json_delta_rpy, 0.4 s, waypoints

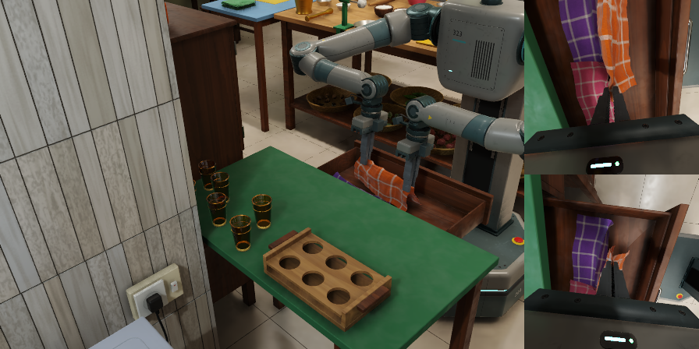R 477 -140 741, 10 -1 -99, -99 1 -10, 3. L 500 54 732, 10 0 -99, -99 0 -10, 9. Base. Camera 1695 837 1648, -53 -67 -52, -76 65 -7

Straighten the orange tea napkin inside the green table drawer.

{"right": {"position": {"x": 17.3, "y": -0.6, "z": 39.0}, "rotation": {"roll": 0.0, "pitch": -9.2, "yaw": 0.0}}, "left": {"position": {"x": 1.1, "y": 2.0, "z": 45.4}, "rotation": {"roll": 0.2, "pitch": -9.1, "yaw": 0.0}, "grip": 0.04}, "base": {"forward": -0.1, "left": 0.0, "turn_left": 0.0}}
